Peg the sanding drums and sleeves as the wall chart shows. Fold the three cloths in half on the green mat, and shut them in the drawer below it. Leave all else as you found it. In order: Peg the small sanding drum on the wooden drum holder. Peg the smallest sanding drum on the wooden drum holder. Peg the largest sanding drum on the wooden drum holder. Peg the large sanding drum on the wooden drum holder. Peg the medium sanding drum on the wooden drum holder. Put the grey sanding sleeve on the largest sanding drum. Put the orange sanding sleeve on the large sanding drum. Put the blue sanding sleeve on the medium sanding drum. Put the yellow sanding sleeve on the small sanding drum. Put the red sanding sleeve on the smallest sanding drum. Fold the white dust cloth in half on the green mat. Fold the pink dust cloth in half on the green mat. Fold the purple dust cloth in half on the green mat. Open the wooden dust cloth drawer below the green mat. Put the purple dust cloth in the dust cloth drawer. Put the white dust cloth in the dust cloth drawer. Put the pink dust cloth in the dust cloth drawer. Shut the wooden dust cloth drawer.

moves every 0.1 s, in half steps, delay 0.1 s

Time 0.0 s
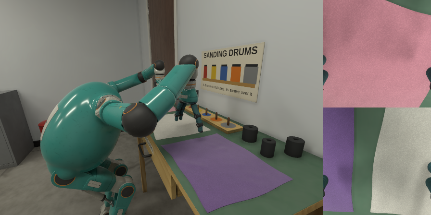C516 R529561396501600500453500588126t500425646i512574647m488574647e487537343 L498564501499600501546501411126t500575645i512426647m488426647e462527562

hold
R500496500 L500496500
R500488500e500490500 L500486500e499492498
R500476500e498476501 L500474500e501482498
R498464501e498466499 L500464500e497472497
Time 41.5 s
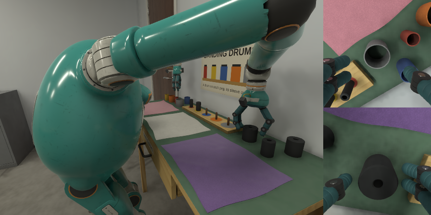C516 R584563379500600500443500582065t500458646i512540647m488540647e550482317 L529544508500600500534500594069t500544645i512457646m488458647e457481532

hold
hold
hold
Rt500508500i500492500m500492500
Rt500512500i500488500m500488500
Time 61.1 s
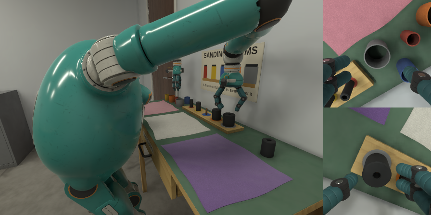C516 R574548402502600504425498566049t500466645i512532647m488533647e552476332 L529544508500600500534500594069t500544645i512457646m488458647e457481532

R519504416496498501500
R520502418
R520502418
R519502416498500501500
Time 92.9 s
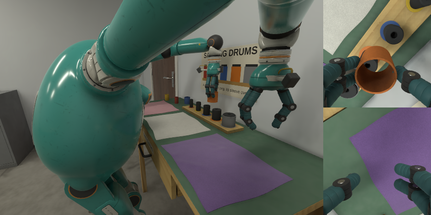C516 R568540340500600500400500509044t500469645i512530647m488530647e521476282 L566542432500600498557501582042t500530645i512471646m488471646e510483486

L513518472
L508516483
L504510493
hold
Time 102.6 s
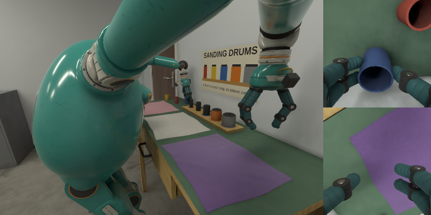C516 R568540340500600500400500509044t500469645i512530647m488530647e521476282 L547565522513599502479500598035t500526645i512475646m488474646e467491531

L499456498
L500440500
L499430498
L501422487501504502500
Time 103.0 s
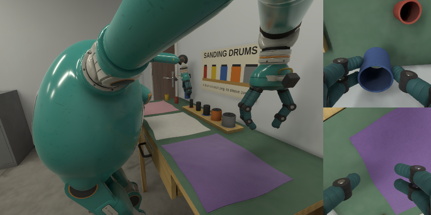C516 R568540340500600500400500509044t500469645i512530647m488530647e521476282 L547554522513599502479500598035t500526645i512475646m488474646e466487531

L503424474501508502500
L511450447500514500500
L515478424498520501500e523482486
L516494413500522500500e533488483
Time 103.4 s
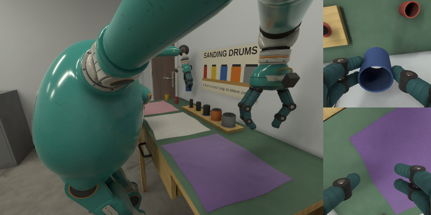C516 R568540340500600500400500509044t500469645i512530647m488530647e521476282 L548541513512599501487500599035t500526645i512475646m488474646e467482529

L517496409500524500500
L517502409498524501500
L517498410498524501500
L517500410500524500500
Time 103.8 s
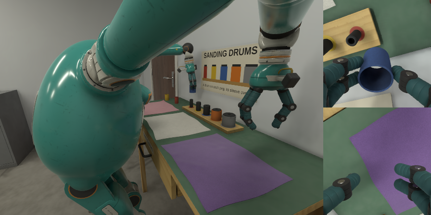C516 R568540340500600500400500509044t500469645i512530647m488530647e521476282 L552541494512599499505501600035t500526645i512475646m488474646e474481525

L517500410500522500500
L517500410498522501500
L517500410498524501500
L517500410499524498500
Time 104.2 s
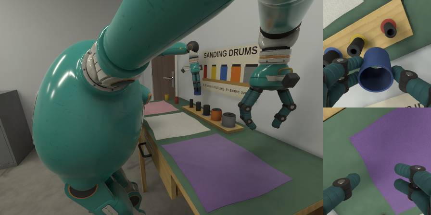C516 R568540340500600500400500509044t500469645i512530647m488530647e521476282 L555541474511599496522501597035t500526645i512475646m488474646e484481519

L517500410499524498500e548494454
L515502415500522500500
L513506426500518500500
L511514441498512501500
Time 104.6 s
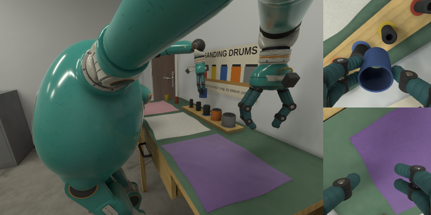C516 R568540340500600500400500509044t500469645i512530647m488530647e521476282 L559541455511599495539501592035t500526645i512475646m488474646e495480509

L509520456
L505520472499502498500
L504516482
L502510491500500500500
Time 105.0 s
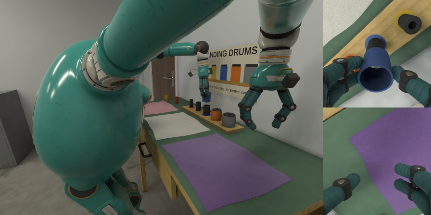C516 R568540340500600500400500509044t500469645i512530647m488530647e521476282 L560545446511599494543501590035t500526645i512475646m488474646e500483503

hold
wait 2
L500502500
L500504500
L500508500
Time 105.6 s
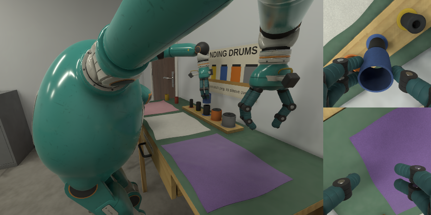C516 R568540340500600500400500509044t500469645i512530647m488530647e521476282 L560546446511599494542501591035t500526645i512475646m488474646e501483503

L500510500
L500514500
L500516500
L500520500
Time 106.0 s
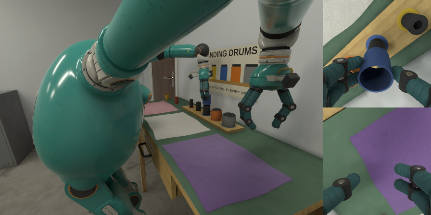C516 R568540340500600500400500509044t500469645i512530647m488530647e521476282 L560548446511599494542501591035t500526645i512475646m488474646e501484503

L500520500
L500520500
L500520500
L500522500
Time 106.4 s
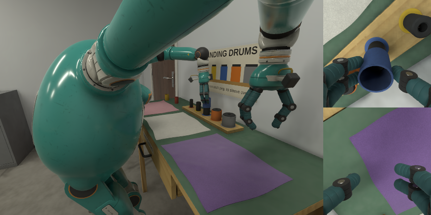C516 R568540340500600500400500509044t500469645i512530647m488530647e521476282 L560552446511599494542501591035t500526645i512475646m488474646e501487503

L500522500
L500522500
L500520500
L501518502
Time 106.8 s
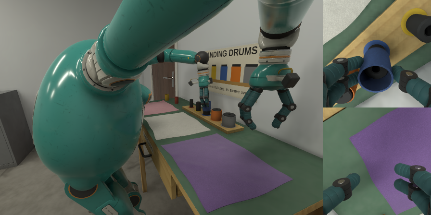C516 R568540340500600500400500509044t500469645i512530647m488530647e521476282 L560557446511599494543501590035t500526645i512475646m488474646e502489503

L501518502
L500516500
L500512500
L500508500
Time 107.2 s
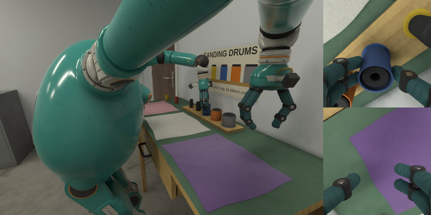C516 R568540340500600500400500509044t500469645i512530647m488530647e521476282 L560561446511599494543501591035t500526645i512475646m488474646e502491503

L500506500
hold
hold
hold
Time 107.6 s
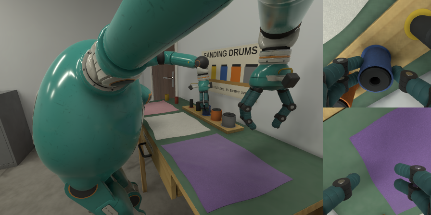C516 R568540340500600500400500509044t500469645i512530647m488530647e521476282 L560562446511599494542501591035t500526645i512475646m488474646e502492503

Lt500495499i500504499m500505499
Lt500499500i500501500m500501500
Lt500502500i500498500m500498500
Lt500503500i500497500m500497500
Lt500504500i500496500m500496500
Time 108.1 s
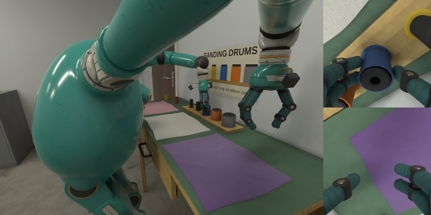C516 R568540340500600500400500509044t500469645i512530647m488530647e521476282 L560562446511599494542501591038t500528645i512473646m488472647e502492503

Lt500505500i500495500m500495500
hold
Lt500503500i500497500
Lm500499500
hold
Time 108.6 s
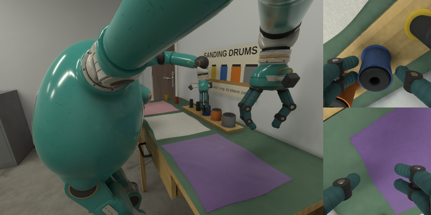C516 R568540340500600500400500509044t500469645i512530647m488530647e521476282 L560562446511599494542501591049t500534645i512468646m488467647e502492503

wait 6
L500490500
L500478500
L500464500
L496456507
L487460528501498502500
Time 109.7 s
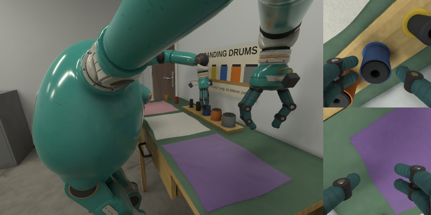C516 R568540340500600500400500509044t500469645i512530647m488530647e521476282 L560558446511599494543501591049t500534645i512468646m488467647e502490503

L477470552
L468484573501498502500
L461496587503496503500
L458502590503496503500e440490553
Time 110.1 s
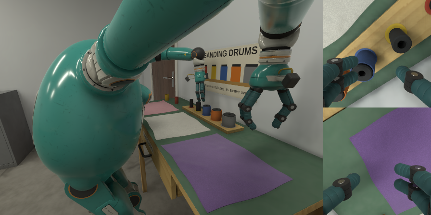C516 R568540340500600500400500509044t500469645i512530647m488530647e521476282 L556551456510599494541501591049t500534645i512468646m488467647e495486511

L459504588501496504500e437490550
L459502588501496504500
L460504589501496504500
L460502589501496504500
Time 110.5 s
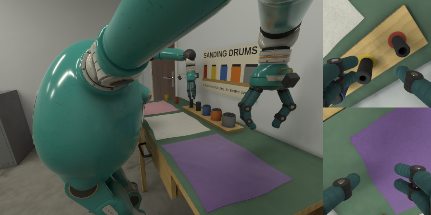C516 R568540340500600500400500509044t500469645i512530647m488530647e521476282 L547552475508600495538501592049t500534645i512468646m488467647e481484522

L460502589503496503500
L460500589502496501500
L459502588501496502500
L459502588501496504500
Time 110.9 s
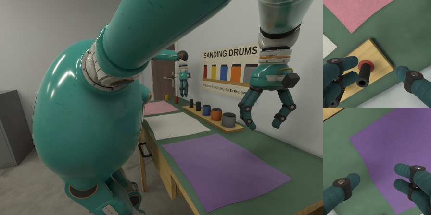C516 R568540340500600500400500509044t500469645i512530647m488530647e521476282 L538552495506600497535501594049t500534645i512468646m488467647e467484529

L460502589503496503500
L460502589503496503500
L460502589501496504500e449490510
L460502589501496502500
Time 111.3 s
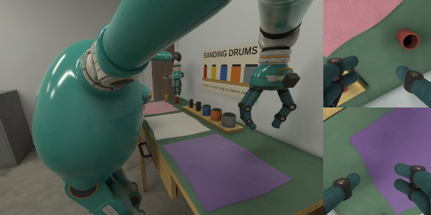C516 R568540340500600500400500509044t500469645i512530647m488530647e521476282 L529552515504600498533501595049t500534645i512468646m488467647e454484533

L460500589502496501500
L459502588503496503500
L459502588503496503500
L459502588503494503500
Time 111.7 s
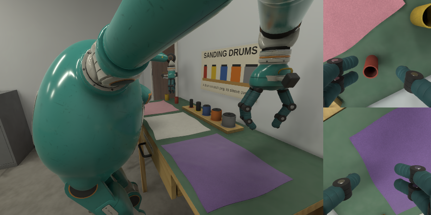C516 R568540340500600500400500509044t500469645i512530647m488530647e521476282 L520553534502600499530501595049t500534645i512468646m488467647e445483535

L461506587
L468522573501498502500
L475540554501498502500
L485548531
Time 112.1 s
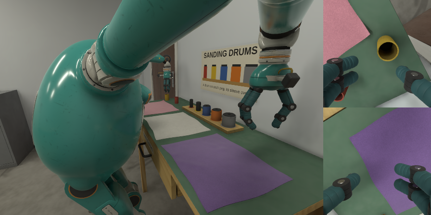C516 R568540340500600500400500509044t500469645i512530647m488530647e521476282 L512555552501600499527501596049t500534645i512468646m488467647e440484535

L497546511502498499500
L500538500
L499528498
L500514500
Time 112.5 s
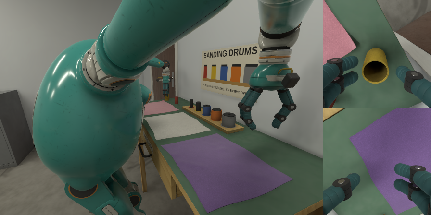C516 R568540340500600500400500509044t500469645i512530647m488530647e521476282 L510565556500600500526500597049t500534645i512468646m488467647e440487536

hold
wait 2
Lt500492500i500508500m500508500
Lt500488500i500512500m500512500
L499500498t500488500m500512500
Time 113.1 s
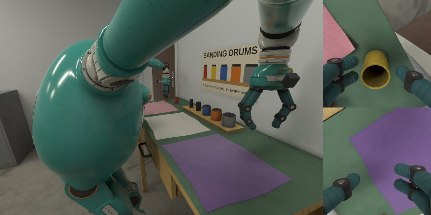C516 R568540340500600500400500509044t500469645i512530647m488530647e521476282 L510567556501600500526500597047t500532645i512469646m488468647e441487536

Lt500495500i500504500m500504500
Lt500497499i500502499m500502499
Lt500493497i500505498m500505498
Lt500490497i500507498m500508498
